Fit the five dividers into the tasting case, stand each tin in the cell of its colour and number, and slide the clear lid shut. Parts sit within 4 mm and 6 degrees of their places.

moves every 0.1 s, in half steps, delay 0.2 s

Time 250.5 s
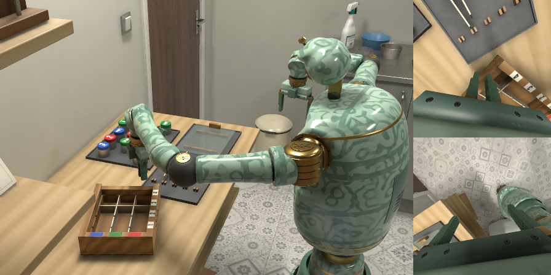C529 R588709681500600500581500441110e659663696 L450720587500600501548501412015e486673524

L556510589503452500500
L556510589503452500500
L553508586500454500500
L551508579500458500500
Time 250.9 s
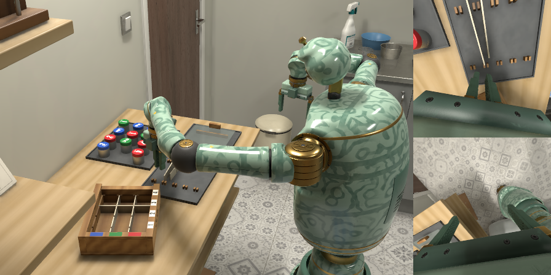C529 R588709681500600500581500441110e659663696 L463723607500600501576500435015e487671538

L540508562503466500500
L525504539503478500500
L512502517500490500500
L505500504500496500500
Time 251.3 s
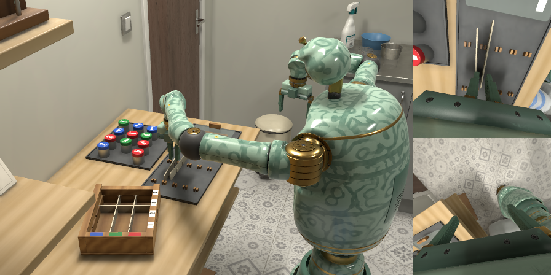C529 R588709681500600500581500441110e659663696 L474725624501600501593500462015e492670553

hold
hold
L501510498500502500497
L501522498500502500497
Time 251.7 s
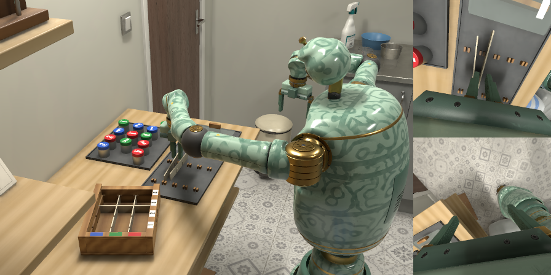C529 R588709681500600500581500441110e659663696 L475726626501600501595500467015e493670555

L501524498
L500518497502502501500
L501510498
hold
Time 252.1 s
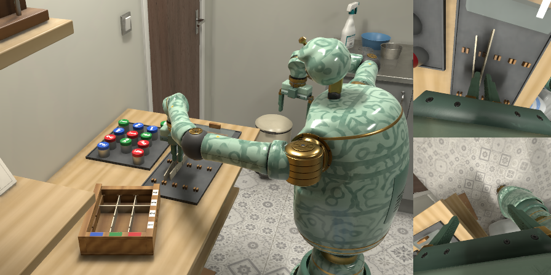C529 R588709681500600500581500441110e659663696 L476730626501600501594499467012e493672555

hold
L501502498
L501506498498500499500
L498508499
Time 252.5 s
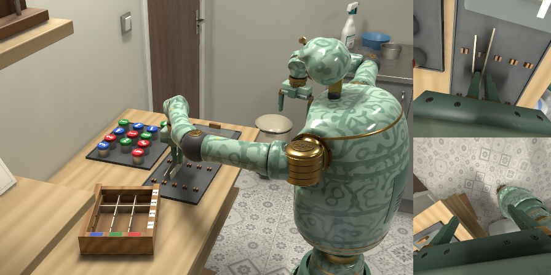C529 R588709681500600500581500441110e659663696 L476731626500600502594500466012e493673555

L500510500
L501510498
L501508498
L500510500
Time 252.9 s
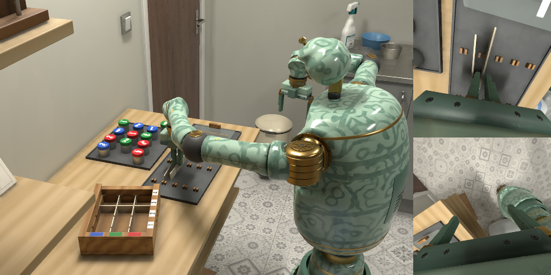C529 R588709681500600500581500441110e659663696 L476733626501600501594499466012e494674555

L500512500
L501508498
L501502498500500500488
hold
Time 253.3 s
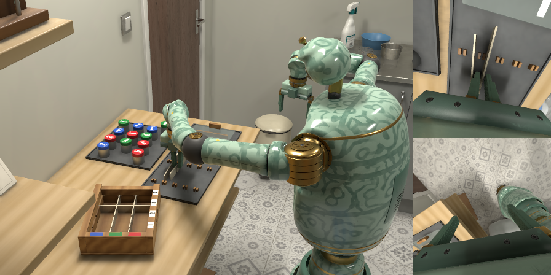C529 R588709681500600500581500441110e659663696 L476736626501600501594499466012e494676555

hold
hold
L500496500
L500480500
L500458500
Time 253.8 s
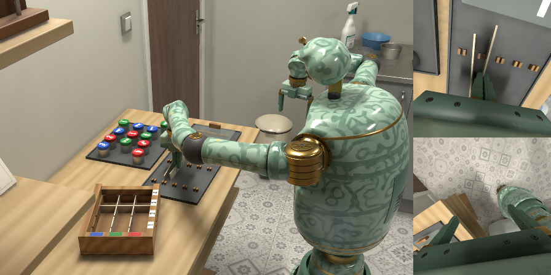C529 R588709681500600500581500441110e659663696 L476736626501600501594499466002e494676555

L500432497
L497416487500502500500
L480430452500514500500
L462454414500526500500
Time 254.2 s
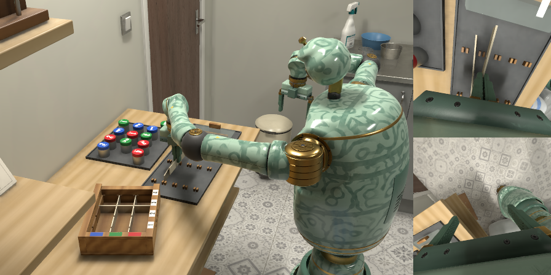C529 R588709681500600500581500441110e659663696 L475727626501600501594499466002e493671555

L452480389500530497500e469492399
L451496384498532499500
L451500384498534499500
L450502385498534499500
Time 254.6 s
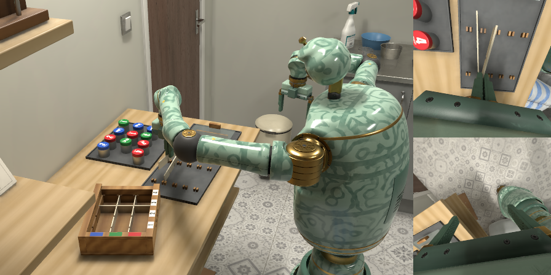C529 R588709681500600500581500441110e659663696 L468716610501600501587500451002e488666539

L449504382500534500500
L449502382499534502500
L450500385499534502500
L450500385500534500500
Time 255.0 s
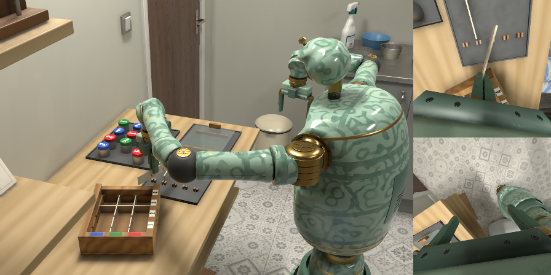C529 R588709681500600500581500441110e659663696 L457717585501600501572500430002e486669518

L451502387500532500500
L451502387500532500500
L453500388500532500500
L455500395499530502500
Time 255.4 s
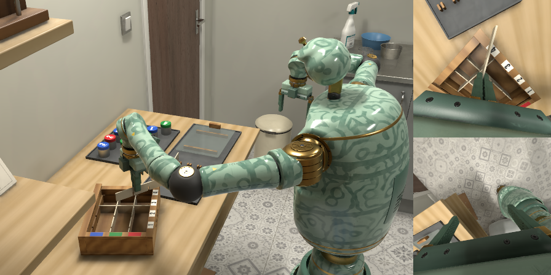C529 R588709681500600500581500441110e659663696 L445717559500600501552501415002e488672501

L464500418499524502500
L477500447499516502500
L491498474499508502500
L498498493
